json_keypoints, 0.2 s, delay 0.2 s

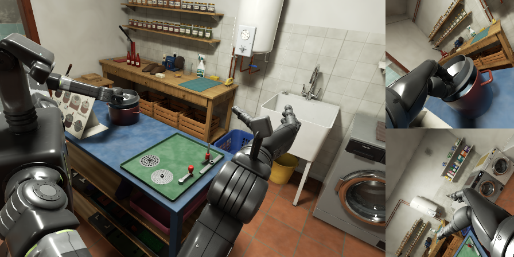R 488 -331 1399, 35 92 15, 93 -36 1, 96, tips 15 -12 123, 21 106 124, 4 106 125, -13 107 122, -28 104 102. L 370 677 1035, 25 45 -86, -43 -74 -52, 0, tips 16 -39 123, 21 -51 125, 5 -50 123, -12 -52 121, -27 -48 108. Base. Camera 135 -651 1591, 43 76 -48, 89 -46 8
{"right": {"points": [445.3, -442.0, 1381.2, 433.8, -310.4, 1398.8, 542.0, -352.2, 1399.7], "thumb": [14.9, -12.0, 123.1], "index": [21.1, 105.6, 124.2], "middle": [3.9, 106.3, 125.3], "ring": [-12.5, 106.7, 121.6], "little": [-28.1, 104.4, 102.2]}, "left": {"points": [340.0, 622.9, 1137.3, 365.5, 669.9, 1029.4, 374.0, 684.7, 1039.8], "thumb": [16.5, -38.7, 123.1], "index": [21.0, -51.1, 125.4], "middle": [4.7, -50.5, 123.4], "ring": [-12.4, -52.4, 121.2], "little": [-27.0, -47.9, 108.1]}, "base": [0.0, 0.0, 0.000]}

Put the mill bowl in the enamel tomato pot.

{"right": {"points": [445.3, -442.2, 1380.9, 433.8, -310.6, 1398.7, 542.0, -352.3, 1399.6]}, "left": {"points": [344.5, 622.7, 1127.7, 367.0, 668.6, 1018.7, 375.6, 683.6, 1028.6], "thumb": [15.5, -71.7, 106.1], "index": [18.7, -27.3, 113.6], "middle": [5.1, -44.2, 119.6], "ring": [-11.8, -48.2, 118.7], "little": [-27.0, -48.0, 108.1]}, "base": [0.0, -0.2, -0.001]}
